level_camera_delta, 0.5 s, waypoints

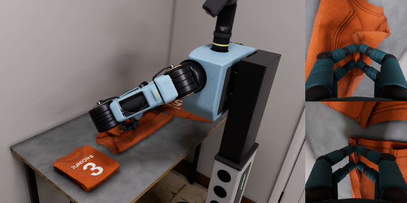R 46 705 1331, -37 89 28, 70 46 -54, 0, tips 18 -10 129, 19 6 127, -19 8 128, -19 -8 128. L -81 685 1066, -41 91 6, -89 -42 20, 0, tips 18 10 128, 19 -5 127, -19 -7 128, -19 8 128. Base. Camera 747, 3 45 89, 100 -8 0

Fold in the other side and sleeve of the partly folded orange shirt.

R505510496503500504500t500524486i500468476m500467475r500533476 L516522489504490506500t500477487i500529478m500532476r500467476
